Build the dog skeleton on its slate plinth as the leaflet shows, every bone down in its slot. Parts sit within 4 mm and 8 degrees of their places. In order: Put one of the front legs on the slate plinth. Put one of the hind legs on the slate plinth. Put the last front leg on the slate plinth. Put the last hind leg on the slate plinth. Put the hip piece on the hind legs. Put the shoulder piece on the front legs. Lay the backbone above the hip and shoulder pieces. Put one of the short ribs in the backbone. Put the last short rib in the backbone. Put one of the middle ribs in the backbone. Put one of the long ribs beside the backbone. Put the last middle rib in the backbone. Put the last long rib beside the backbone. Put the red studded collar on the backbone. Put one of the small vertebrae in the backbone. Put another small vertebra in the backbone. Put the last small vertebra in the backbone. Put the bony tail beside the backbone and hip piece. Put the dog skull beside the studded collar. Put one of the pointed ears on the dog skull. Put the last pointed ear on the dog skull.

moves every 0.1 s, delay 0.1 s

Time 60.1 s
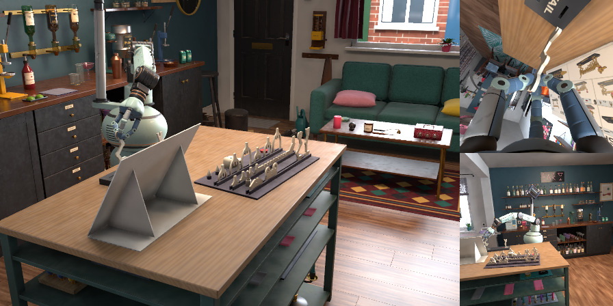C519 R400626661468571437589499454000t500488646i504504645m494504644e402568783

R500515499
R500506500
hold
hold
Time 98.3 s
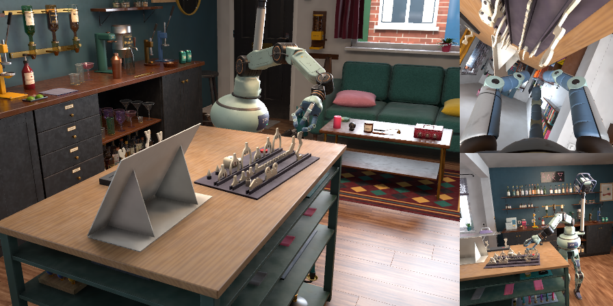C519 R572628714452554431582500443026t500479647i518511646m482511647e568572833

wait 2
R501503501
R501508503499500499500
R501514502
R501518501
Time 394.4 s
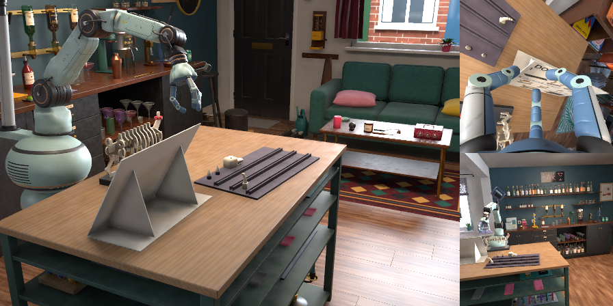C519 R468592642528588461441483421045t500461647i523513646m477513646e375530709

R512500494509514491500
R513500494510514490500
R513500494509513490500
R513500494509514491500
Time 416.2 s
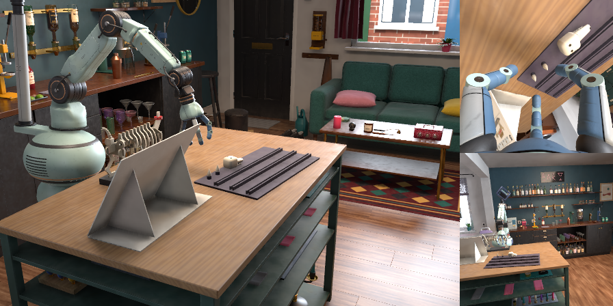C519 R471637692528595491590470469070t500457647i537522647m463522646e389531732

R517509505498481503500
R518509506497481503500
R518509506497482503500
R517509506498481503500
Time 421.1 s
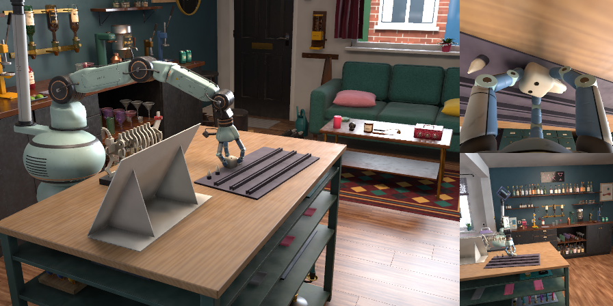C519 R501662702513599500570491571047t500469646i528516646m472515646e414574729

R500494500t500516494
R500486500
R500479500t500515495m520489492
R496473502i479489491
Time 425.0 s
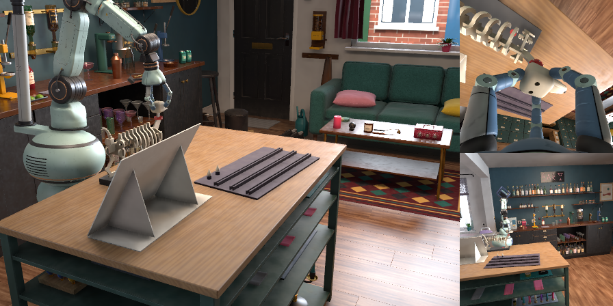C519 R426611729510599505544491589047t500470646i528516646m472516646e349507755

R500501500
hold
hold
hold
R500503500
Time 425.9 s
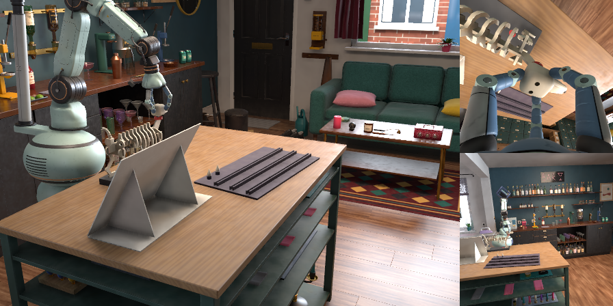C519 R426614729510599505544491589047t500470646i528516646m472516646e351508754

R500503500
R500501500
hold
Rm522492492
hold
R500501500t500511497i483492494m517494495
Rt500504499i494497499m506497499
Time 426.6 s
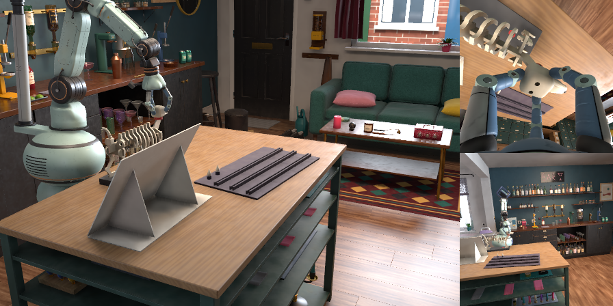C519 R426615729511599505544491589047t500470646i528516646m473516646e351508754

Rt500499500i501501500m499500500
Rt500497500i502501500m497501500
Rt500495500i504502500m496502500
Rt500488500i509505500m491505500
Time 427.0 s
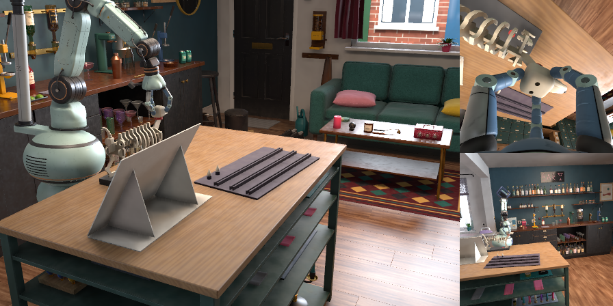C519 R426615729511599505544491589052t500468646i530518647m470517646e351508754

Ri508504500
Rt500493500i505503500m495503500
Ri501501500
hold
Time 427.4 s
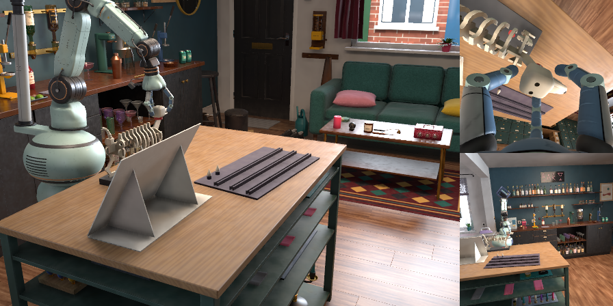C519 R426616729511599505544491589070t500457646i537522647m463521646e351508754

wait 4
R500499500
R500494500
R500490500
R499488500
R499488500
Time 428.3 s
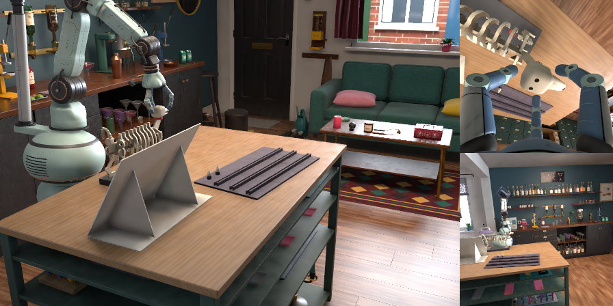C519 R426612729511599505544491589070t500457646i537522647m463521646e349507755

R500493500
hold
hold
hold
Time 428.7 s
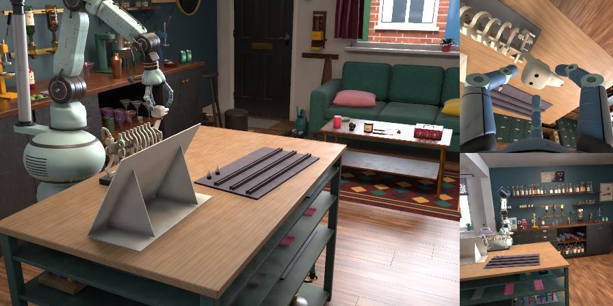C519 R426610729511599505544491589070t500457646i537522647m463521646e348507755

R504497497t500505500i495497500m505497500
R510494493500501501500t500511500i490494500m510494500
R520491486t500512500i490494500m510494500
R528487480499502501500t500511500i490494500m510494500
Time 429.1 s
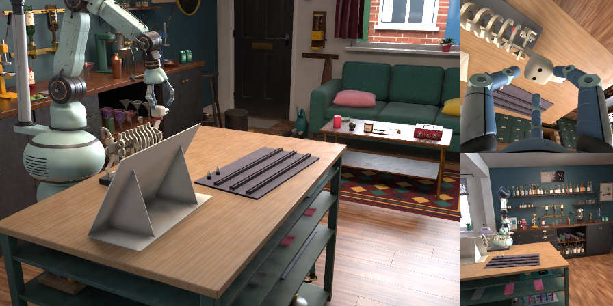C519 R430608726510599505545491589052t500466646i530517647m470517647e352508753

R533486476499502501500t500511500i490494500m510494500
R536488474499502502500t500506500i495497500m505497500
R537497474499503502500t500504499i494496498m506497498
R536506475t500504500i496498500m504498500
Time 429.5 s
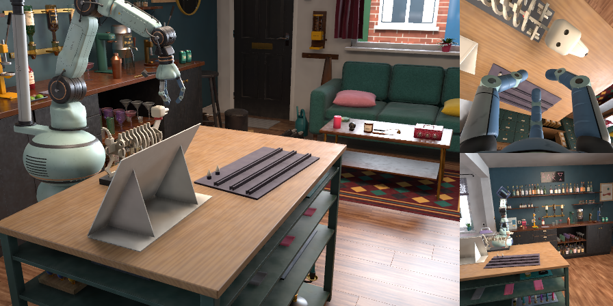C519 R445603715507600503549494587034t500476646i522513646m478512646e366514746

R534514476499502501500t500503499i495497498m505497498
R533520476499502501500t500507497i491495496m509495496
R533523476499502501500t500501500i499499500m501499500
R533525476499502501500t500504499i495497498m505497498
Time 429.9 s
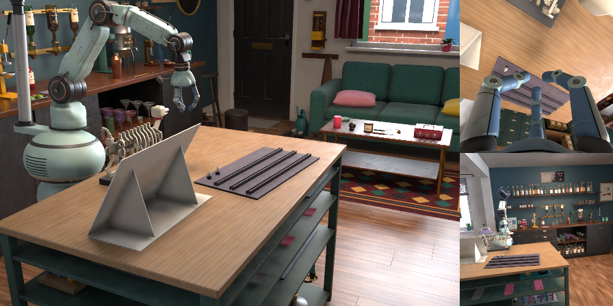C519 R459611704504600502551496586019t500481644i515509644m486508644e381524738

R532528477499502500500t500497502i502501502m497501502
R529531479499502500500t500504499i495497498m505497498
R527535481499502500500t500499501i501500501m499501501
R525539482499502500500t500505498i494497498m506497498
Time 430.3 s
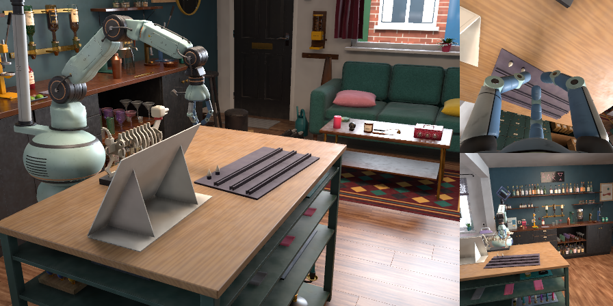C519 R471622696503600501554497584017t500482645i514508644m486508644e392535731

R524541483499502501500t500497502i505503503m495503503
R523543484
R522544485499501500500
R521542485499501500500
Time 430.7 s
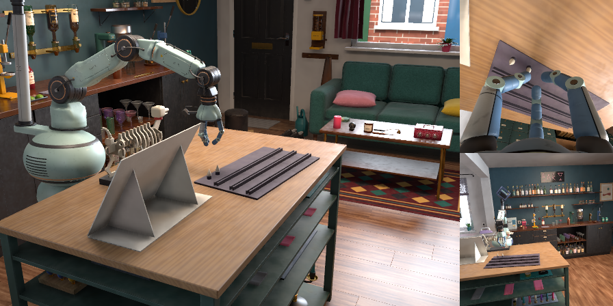C519 R482642687501600500556499583024t500480647i517510647m483510646e406558723

R517538488499501500500
R512532492
R507521496
R503512498
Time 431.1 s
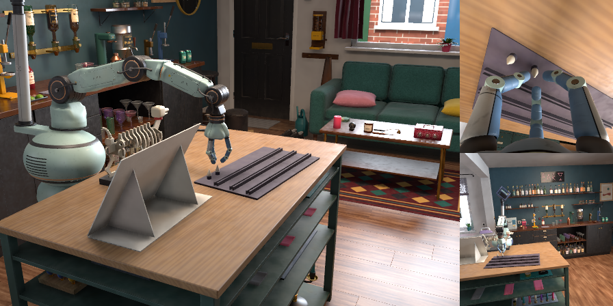C519 R488656683500600500556500583025t500479647i518510647m482510647e411574719

R501505499
hold
hold
hold
hold
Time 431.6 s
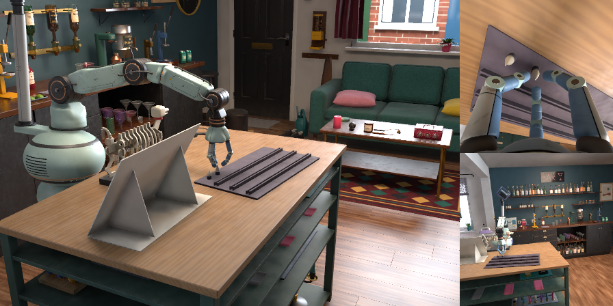C519 R488657683501600500556500583025t500479647i518510647m482510647e411575719

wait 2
R500504500500501500500
R500507499
R500511499
R500512499
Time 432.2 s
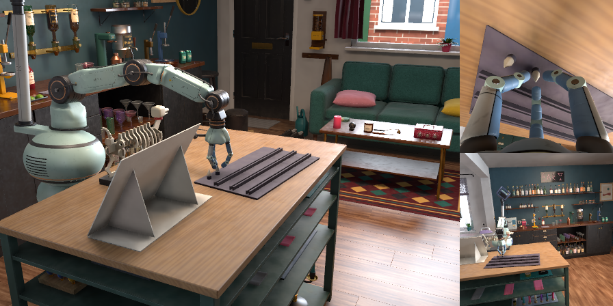C519 R488659683501600500557500582025t500479647i518510647m482510647e411576719

R500510500
R500506500
hold
R500501500
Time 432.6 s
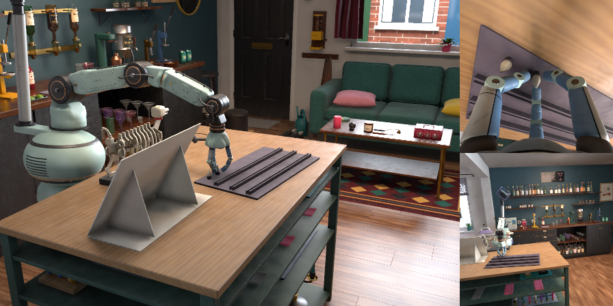C519 R488663683501600500557500582025t500479647i518510647m482510647e412578719

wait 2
Rt500506500i496498501m504498501
hold
Rt500506500i496498500m504498500
Ri496497499m504497499
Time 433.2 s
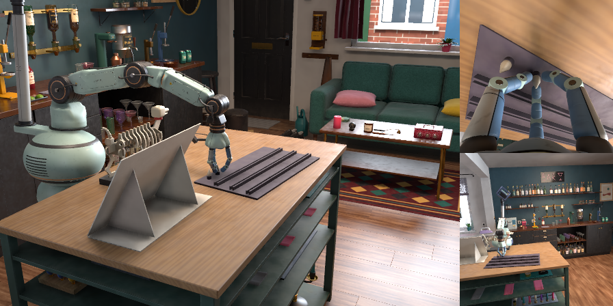C519 R488663683501600500557500582018t500484647i515509648m485509648e412578719

Ri497498499m503498499
Rt500502499
Ri498499499
Rt500503499i497498499m502499500
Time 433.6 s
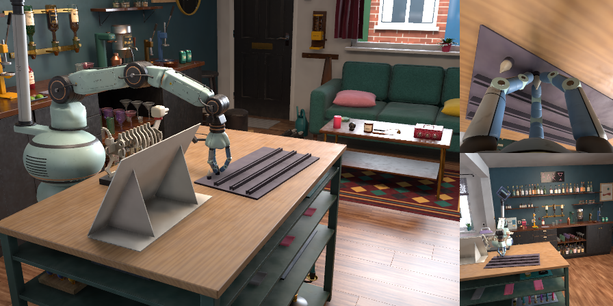C519 R488663683501600500557500582013t500486647i513507647m487507647e412578719

Rt500503498i496498498m503499499
Ri495497498
Ri495497497m504498498
Ri494496497
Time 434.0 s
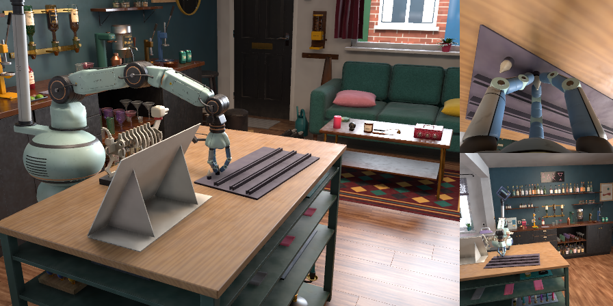C519 R488663683501600500557500582012t500487646i512507647m488507647e412578719

R500499500
R500496500
R500491500
R500484500
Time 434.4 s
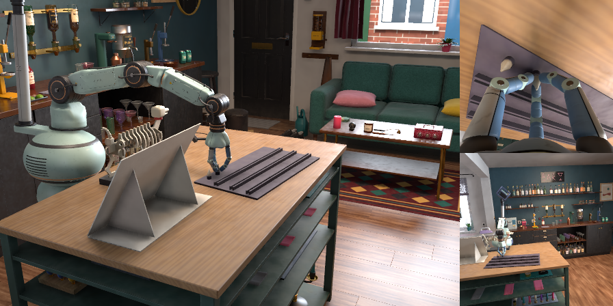C519 R488661683501600500557500582011t500486646i512507647m488507647e411577719

R499476501
R494471505
R487470509500499500500
R478468516500498500500
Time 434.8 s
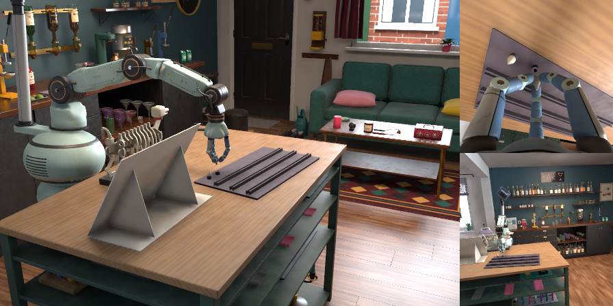C519 R486651684501600499557500582011t500486646i512507647m488507647e410571720

R471469521500498501500
R466468524501498501500
R466470525501497501500
R465469525500497501500
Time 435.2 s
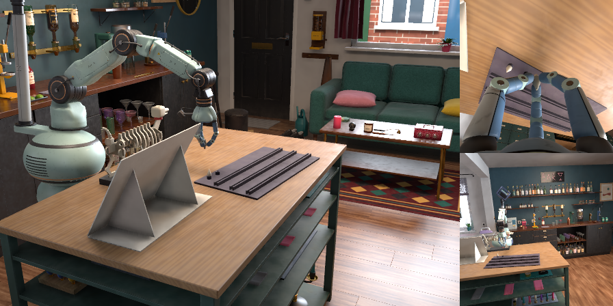C519 R472636695501600500554499584011t500486646i512507647m488507647e398542729

R465470525500498501500
R465470525500498501500
R466470525500497501500
R466470525501497501500
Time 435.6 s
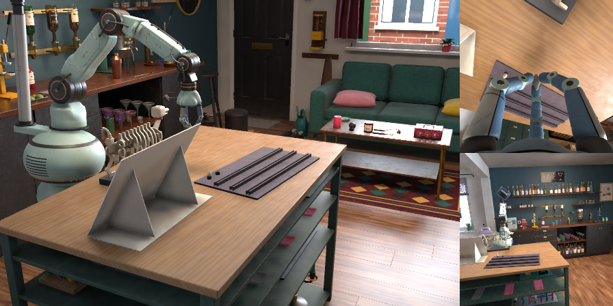C519 R457624706501600499551500586011t500486646i512507647m488507647e384526738

R466470524501498501500
R465470524500498502500
R465470525500497502500
R466470525501497501500
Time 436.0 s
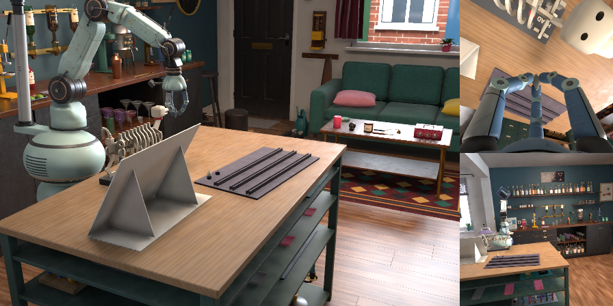C519 R442611716500600499547500588011t500486646i512507647m488507647e368514747

R466471525501498501500
R472479520500498501500
R479488515500498501500
R488497509
